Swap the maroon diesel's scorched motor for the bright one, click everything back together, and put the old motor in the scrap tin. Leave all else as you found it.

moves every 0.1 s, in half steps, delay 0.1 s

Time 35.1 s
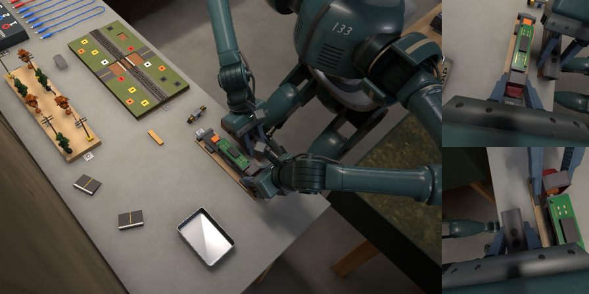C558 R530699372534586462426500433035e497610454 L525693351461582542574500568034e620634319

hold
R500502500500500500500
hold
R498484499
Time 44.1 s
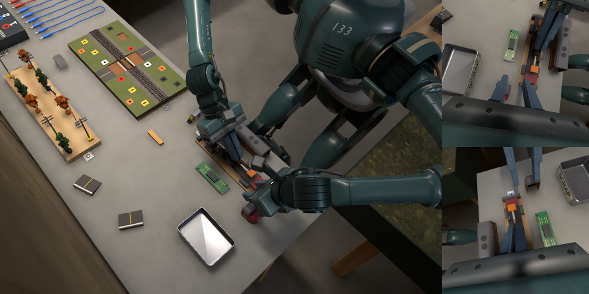C558 R516689360541578454426500433004e490620456 L523686339463584539573500568031e619632320

L502514572495500496500
L500510550497500497500
L500504521
hold
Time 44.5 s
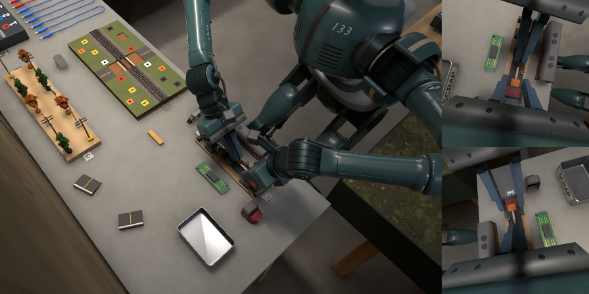C558 R516689360541578454426500433004e490620456 L524688352466587536573501568031e616629320

L500500500
hold
L500508500501502498500
L501518498
L500520500
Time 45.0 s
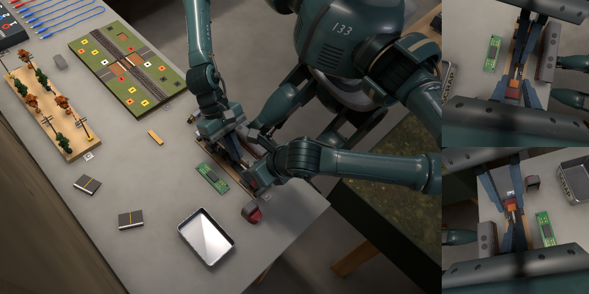C558 R516689360541578454426500433004e490620456 L524689352466587537574500567031e616629320

L500516500
L500512500
hold
hold
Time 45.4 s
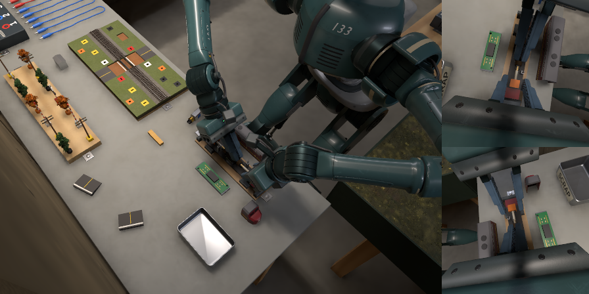C558 R516689360541578454426500433004e490620456 L524692352467587537574500567031e615630320

L500500500500500500479
hold
hold
hold
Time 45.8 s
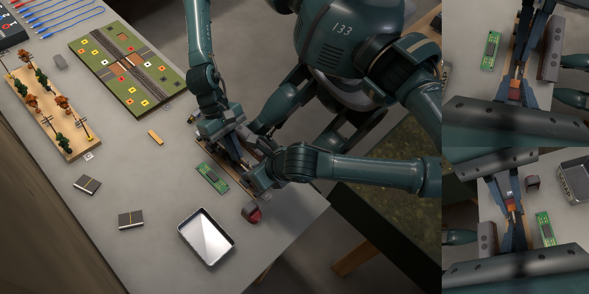C558 R516689360541578454426500433004e490620456 L524692352466587537574500567018e615630320

R500506500 L500498500
R500518500 L500490500
R500526500 L500480500
R499518502 L500466500
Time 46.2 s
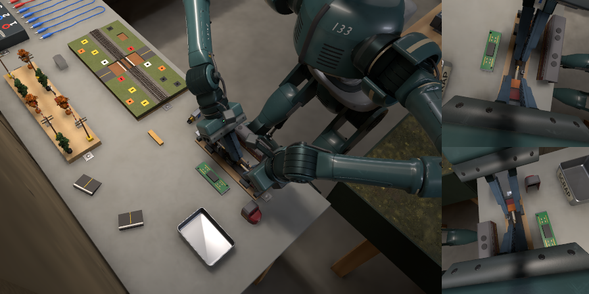C558 R516689360541578453425500433004e490620456 L524692352467587537574500567018e615630320

R499506502 L501468498
R500504500 L498482499
hold
R500504500
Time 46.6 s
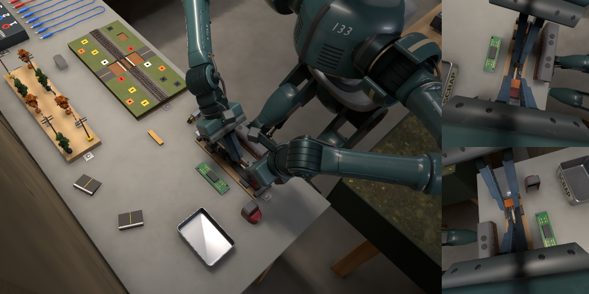C558 R516689360542578454426500433004e490621456 L524686352466587537574500567018e616629320

hold
hold
hold
R499484502 L486510480
R496466505502500501527 L468520460e472500500
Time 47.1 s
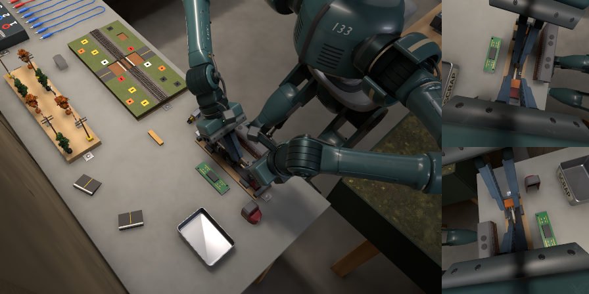C558 R516689360541578454426500433004e490620456 L524686352467587537574500567018e616629320

R480466520505500504500 L457528445
R464482540508500506500e501470527 L455534441
R449498554511500509500 L463544453
R447508560512500510500 L479546472
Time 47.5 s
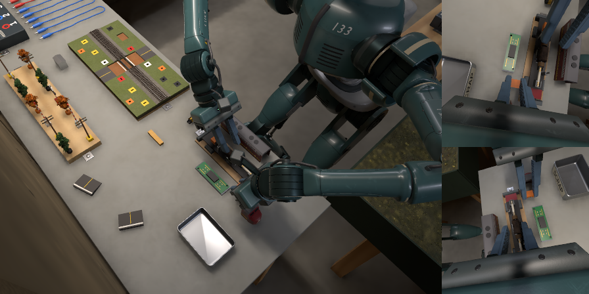C558 R510684366538582457425500433031e490615460 L515693341467587538574499567018e608631320

R457522548511500509500 L492538488
R474530531508500506500 L498526496
R488522514 L500514500
hold
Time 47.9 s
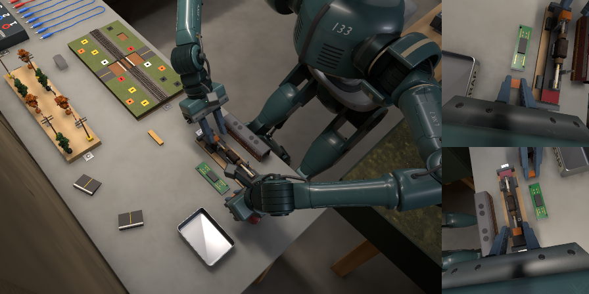C558 R503688375534586462425500433031e489614465 L513699338466586537574500567018e605634320

hold
hold
L500504500500502497513
hold
L500504500500500500500
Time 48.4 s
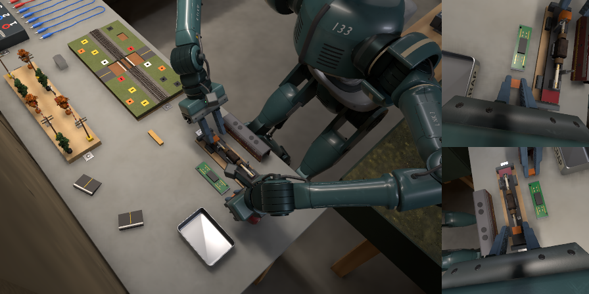C558 R502688375533586462425500433031e488614465 L513699339467587538574499567021e604634320

R498502499
R498508499500498500500 L498490499
R497518500 L497466500
R497520500 L496448517502500501476
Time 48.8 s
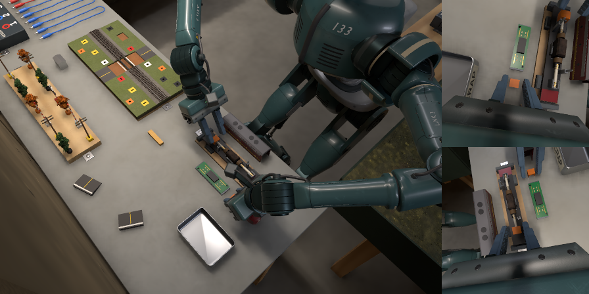C558 R502689375534586463426500433031e488614465 L513699339467587538575499567031e604634320

R499516502 L497448544505500504500e506474505
R500512500499500502479 L495458571508500506500
R500506500 L492468593511500509500
L491478600511500509500
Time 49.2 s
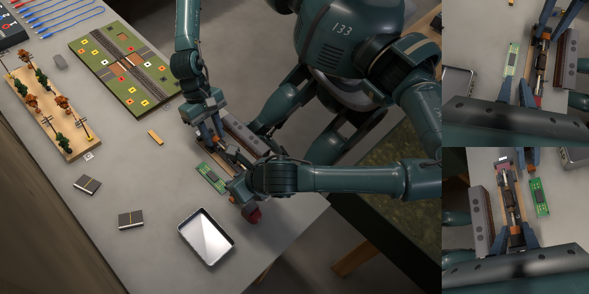C558 R502693375534586463426500433029e488616464 L512689347465585540574499567012e606630320

L492486596511500509500
L495500571509500508500
L497518534
L501532508e492502501
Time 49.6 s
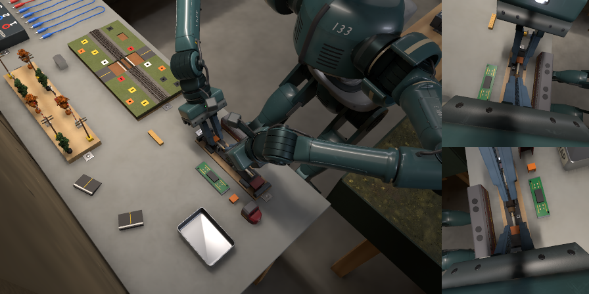C558 R502693375533586462426499433018e488616464 L511686366460579546574499567004e604628321

L502536501e493506499
R500494500 L501532498
R500484500
R500472500 L501526498
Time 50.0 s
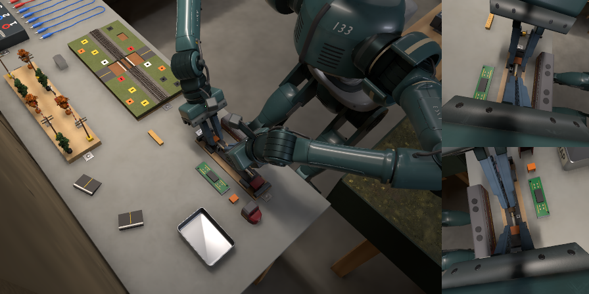C558 R502693375533587462426499433018e488616464 L510689367458578547574500567004e604629321

R500468500 L501512498
R498476499 L501506498
R498488499
L501506498
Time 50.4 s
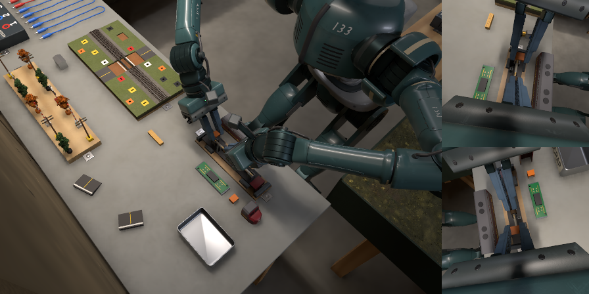C558 R502687375533586462426499433018e488613466 L510689367459578547574499567004e604629321

hold
hold
hold
R480510486 L503488497498500499526
R458518472 L506474492500500500500
